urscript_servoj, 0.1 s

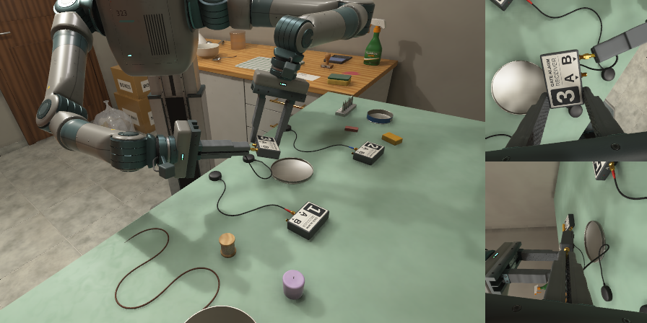R joints 59 -6 -65 59 -60 60 23, 547 338 117, -39 89 -23, -5 -27 -96, 3. L joints 63 80 -64 123 -87 77 49, 477 391 103, 11 -26 -96, 13 -95 28, 54. Torso joints 760. Camera 1173 390 486, -84 -7 -54, -5 100 -6
servoj([1.0233, -0.1112, -1.1310, 1.0379, -1.0499, 1.0408, 0.4075]) # right
rq_move(249) # right
servoj([1.1072, 1.3907, -1.1171, 2.1403, -1.5184, 1.3472, 0.8629]) # left
rq_move(147) # left
set_torso([0.760])

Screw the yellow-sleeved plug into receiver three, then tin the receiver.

servoj([1.0228, -0.1057, -1.1292, 1.0418, -1.0465, 1.0439, 0.4093]) # right
rq_move(255) # right
servoj([1.1065, 1.3924, -1.1164, 2.1407, -1.5165, 1.3446, 0.8571]) # left
rq_move(175) # left
